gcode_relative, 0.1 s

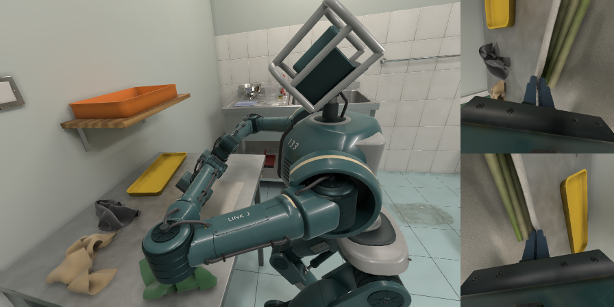R 490 -90 871, 67 0 -74, 74 -1 67, 2. L 491 83 871, 67 0 -74, -74 1 -67, 6. Base. Camera 121 606 1330, 28 -86 -42, -96 -26 -10

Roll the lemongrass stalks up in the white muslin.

T1 G91 G1 X-2.6 Y0.1 Z-0.7 A-0.1 B-1.0 C0.1 S2.9
T2 G91 G1 X-2.4 Y-0.2 Z-0.5 A0.2 B-1.2 C-0.1 S4.9
